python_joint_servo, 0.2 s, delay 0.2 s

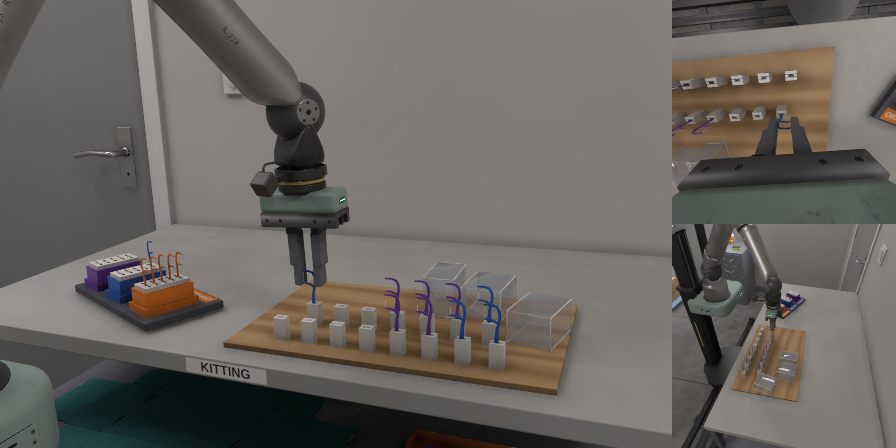R joints 17 27 -14 113 8 40 144, 449 -229 76, 0 -3 -100, -2 100 -3, 19. Torso joints 521. Base. Camera -343 -639 359, 88 41 -23, 41 -91 -5
arm.servo_j([0.290, 0.463, -0.252, 1.978, 0.132, 0.697, 2.509])
arm.gripper.move(0.019)
torso.move(0.521)
base.move(0.000, 0.000, 0.000)

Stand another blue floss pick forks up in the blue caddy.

arm.servo_j([0.268, 0.366, -0.268, 1.940, 0.094, 0.826, 2.482])
arm.gripper.move(0.017)
